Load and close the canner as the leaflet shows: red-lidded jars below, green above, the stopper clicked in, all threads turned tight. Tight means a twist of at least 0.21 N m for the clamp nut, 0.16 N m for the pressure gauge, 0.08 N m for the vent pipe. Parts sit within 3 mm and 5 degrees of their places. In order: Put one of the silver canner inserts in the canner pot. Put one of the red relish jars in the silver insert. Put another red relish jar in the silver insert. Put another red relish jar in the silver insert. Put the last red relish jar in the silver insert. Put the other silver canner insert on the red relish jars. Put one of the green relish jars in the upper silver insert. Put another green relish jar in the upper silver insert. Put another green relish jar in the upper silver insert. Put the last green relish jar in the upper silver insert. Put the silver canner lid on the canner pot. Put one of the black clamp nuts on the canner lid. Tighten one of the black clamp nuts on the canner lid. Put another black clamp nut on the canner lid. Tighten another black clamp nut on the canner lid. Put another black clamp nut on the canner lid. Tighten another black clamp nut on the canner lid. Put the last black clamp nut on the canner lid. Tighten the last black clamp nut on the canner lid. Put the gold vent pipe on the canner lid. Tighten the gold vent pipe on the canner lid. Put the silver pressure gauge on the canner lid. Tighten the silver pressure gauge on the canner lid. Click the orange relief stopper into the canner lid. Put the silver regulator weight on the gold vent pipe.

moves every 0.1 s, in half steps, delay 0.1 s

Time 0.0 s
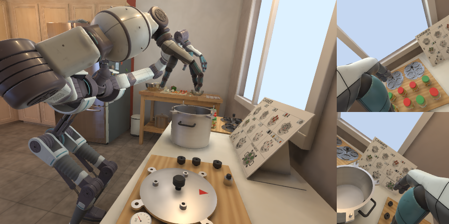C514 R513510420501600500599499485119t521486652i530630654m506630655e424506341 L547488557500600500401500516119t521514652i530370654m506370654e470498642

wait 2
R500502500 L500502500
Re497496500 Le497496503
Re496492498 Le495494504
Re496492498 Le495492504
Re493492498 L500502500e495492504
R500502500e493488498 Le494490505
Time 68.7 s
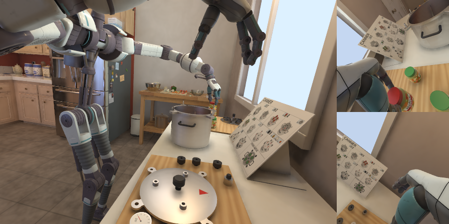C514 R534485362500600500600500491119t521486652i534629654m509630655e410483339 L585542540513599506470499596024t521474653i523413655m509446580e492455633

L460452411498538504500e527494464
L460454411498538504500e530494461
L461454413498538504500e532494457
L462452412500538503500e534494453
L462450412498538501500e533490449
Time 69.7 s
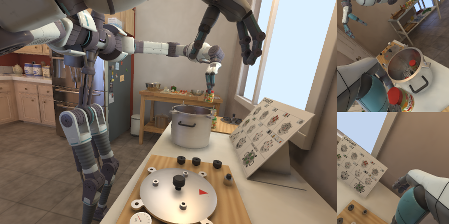C514 R534484362500600500600500491119t521486652i534629654m509630655e410482339 L564516492511599494541501591025t521474653i523413655m509445579e509451606

L460470408497538500500e534496422
L458478407497540497500e530498417
L457492405497542497500e529506410
L457506405499540498500e527512404
L457512405499540498500e523516403
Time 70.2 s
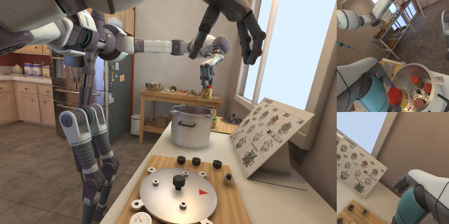C514 R534485362500600500600500491119t521486652i534629654m509630655e410483339 L552511467509599489572501569025t521474653i523413655m509445579e517452583

L462514412497538497500e518514406
L466520422497534497500e513514416
L472526442497524497500e508516435
L483532467499514496500e505518462
L494534487499506498500e501520483
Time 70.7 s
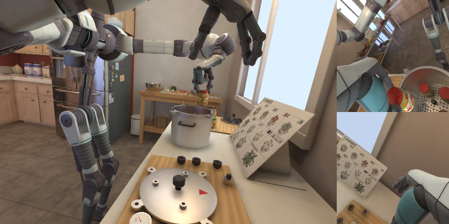C514 R534485362500600500600500491119t521486652i534629654m509630655e410482339 L543517446508599485589500545025t521474653i523413655m509445579e520456563

L497530497e502518493
L501516502e500508500
hold
L498502501
L497500500
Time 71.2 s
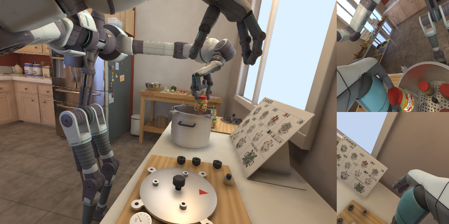C514 R534485362500600500600500491119t521486652i534629654m509630655e410483339 L542523445508598484590500544025t521474653i523413655m509445579e520459563

hold
L500506500502500499500
L500520500
L500538500503500500500t503482497i502517496m500499500
L500554500e501526492
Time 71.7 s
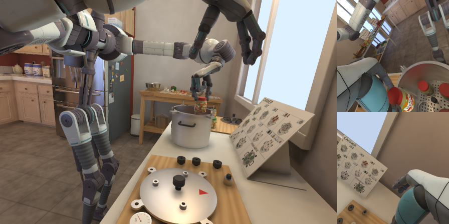C514 R534485362500600500600500491119t521486652i534629654m509630655e410483339 L542526445508599485590500544025t521474653i523413655m509445579e520461562

L500570500e499532493
L500584500e498542491
L500588500e498546491
L500586500e497546490
L500574500e497540490
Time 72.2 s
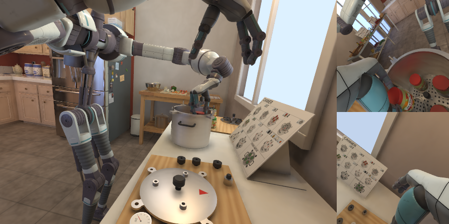C514 R534485362500600500600500491119t521486652i534629654m509630655e410483339 L542548445507599486590500544025t522474653i523413655m509444579e519473559

L500560500e496532493
L498550501e496526493
L498538501e498520494
L500524500e499514496
L500522500e499512496
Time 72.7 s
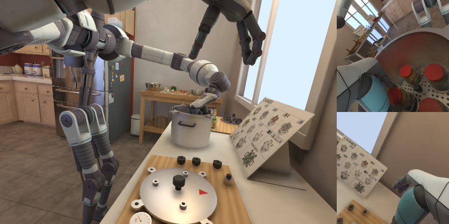C514 R534485362500600500600500491119t521486652i534629654m509630655e410483339 L542562445508599486590499543025t523474653i523413655m509444579e519479557

L500520500e499510496
L500516500e497508497
L497512500e499508498
Le500504500
hold
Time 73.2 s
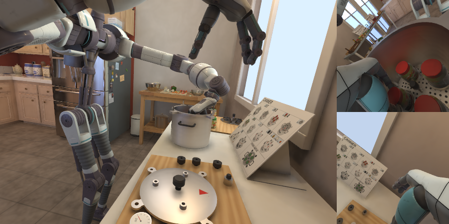C514 R534485362500600500600500491119t521486652i534629654m509630655e410483339 L542566445508599486590499544025t522474653i523413655m509444579e518481557

hold
Lt501486497i502513497
Lt500495499i500504499
L500502500t500501500i500499500
hold
L500500500t500501500
L502496499i500499500
L502482499t500503500i499497500
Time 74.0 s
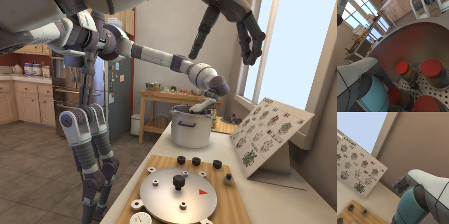C514 R534485362500600500600500491119t521486652i534629654m509630655e410483339 L542567445508599486590499544028t522476653i522411655m509444579e518481557

L500466500t500506500i499493500m500501504
L500446503t500506500i499493500m500502508e505468509
L500432503t500503500m500502509e505458509
L500414500m500501509e506452510
L500404500t500499500e506450510
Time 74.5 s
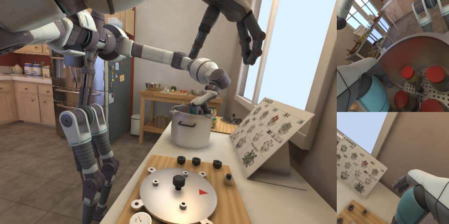C514 R534484362500600500600500491119t521486652i534629654m509630655e410482339 L542553445508599485590499544037t522482653i521403655m509446587e519472559

L500398500m499499504e506448510
L501396502500498503500e502446512
L501416507501482504500e501454526
L504440515503464503500m500500501e498460544
L507468520503454503500e495472556
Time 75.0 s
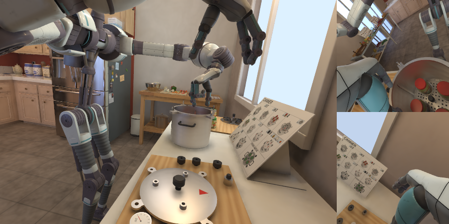C514 R534485362500600500600500491119t521486652i534629654m509630655e410483339 L543528446508599487585500552036t522481653i521403655m508445592e520459566

L511482522501450504500e492474559
L509496524501448504500e490476560
L508496522501448502500e489470559
L506496523500448500500e487462556
L506494523500448500500e484452550
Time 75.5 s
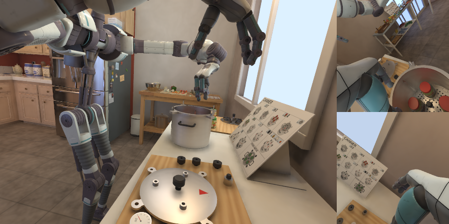C514 R534485362500600500600500491119t521486652i534629654m509630655e410483339 L545524452510599494552500586036t522481653i521403655m508446593e517450581

L506494523500448500500e484444540
L508496522500448497500
L508496522500448497500
L508496522500448497500
L507496520499450496500e476404494
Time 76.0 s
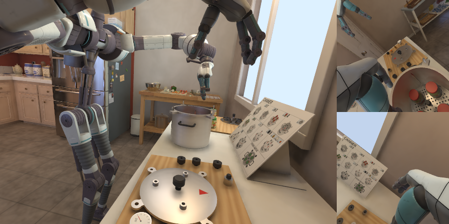C514 R534485362500600500600500491119t521486652i534629654m509630655e410483339 L547523459513599501504499600036t522481653i521403655m508446593e513432588

L505494519500454494500e478416490
L505494519500458494500e487458500
L507502518500460494500e494486505
L507510515499466496500e498498501
L506518508499476496500
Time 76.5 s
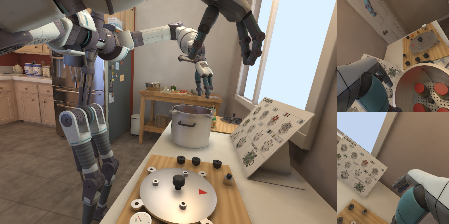C514 R534485362500600500600500491119t521486652i534629654m509630655e410482339 L549522464515599506464500593036t522481653i521403655m508446593e509421588

L502532506502488499500
L500526500
L502514499
hold
hold
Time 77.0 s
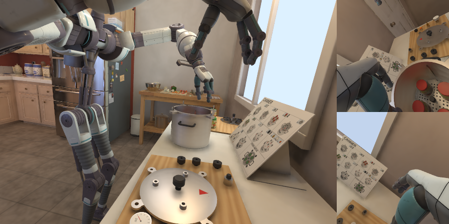C514 R534485362500600500600500491119t521486652i534629654m509630655e410482339 L550528465515599507457500590036t522481653i521403655m508446593e511425587

hold
L500516500
L500534500
L500556500e513536494
L502568499e515544493
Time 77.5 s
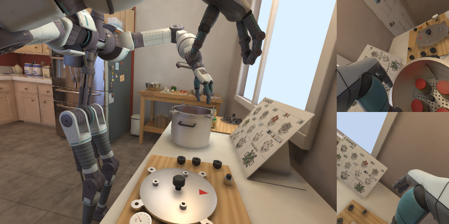C514 R534485362500600500600500491119t521486652i534629654m509630655e410483339 L550533465516598508457500590036t522481653i521403655m508446593e512429586

L500578500e516556491
L500576500e513558494
L500570500e510554494
L500556500e509546495
L500540500e506534498
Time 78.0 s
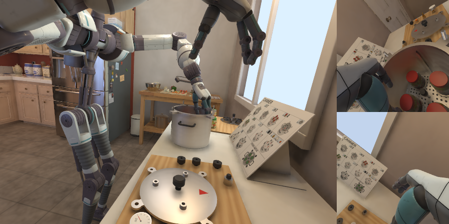C514 R534485362500600500600500491119t521486652i534629654m509630655e410483339 L550553465515599508457500590036t522481653i521403655m508446593e516443584

L498528501e503524500
L500510500e500510500
Le500504500
hold
hold
